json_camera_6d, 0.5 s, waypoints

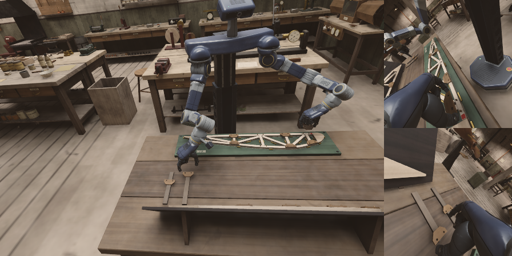R -18 189 995, 11 81 58, -93 29 -23, 47, tips 15 4 124, 15 90 125, 7 44 74, -10 41 66, -21 39 59. L 651 -15 1141, 10 81 58, 99 -3 -13, 34, tips 15 -12 124, 15 -77 126, 6 -45 63, -10 -42 56, -22 -42 51. Base. Camera 807, -10 -81 -58
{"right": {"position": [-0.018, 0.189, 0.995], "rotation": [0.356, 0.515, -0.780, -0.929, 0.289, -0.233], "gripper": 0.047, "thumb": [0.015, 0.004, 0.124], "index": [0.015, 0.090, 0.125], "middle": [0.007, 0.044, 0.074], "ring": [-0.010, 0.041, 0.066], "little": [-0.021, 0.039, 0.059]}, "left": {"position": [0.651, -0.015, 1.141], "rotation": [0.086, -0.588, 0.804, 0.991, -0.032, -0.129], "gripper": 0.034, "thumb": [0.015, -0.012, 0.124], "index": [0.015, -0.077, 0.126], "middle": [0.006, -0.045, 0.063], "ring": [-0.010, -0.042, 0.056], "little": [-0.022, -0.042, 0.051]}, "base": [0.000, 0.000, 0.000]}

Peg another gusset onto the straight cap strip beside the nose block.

{"right": {"position": [-0.118, 0.232, 0.995], "rotation": [-0.127, 0.589, -0.798, -0.987, 0.008, 0.163], "gripper": 0.048, "thumb": [0.015, 0.003, 0.124], "index": [0.015, 0.090, 0.125], "middle": [0.007, 0.044, 0.074], "ring": [-0.010, 0.041, 0.066], "little": [-0.021, 0.039, 0.059]}, "left": {"position": [0.651, -0.015, 1.141], "rotation": [0.086, -0.588, 0.804, 0.991, -0.031, -0.129], "gripper": 0.019, "thumb": [0.016, -0.027, 0.123], "index": [0.017, -0.062, 0.123], "middle": [0.006, -0.045, 0.063], "ring": [-0.011, -0.042, 0.056], "little": [-0.022, -0.042, 0.051]}, "base": [0.000, 0.000, 0.000]}
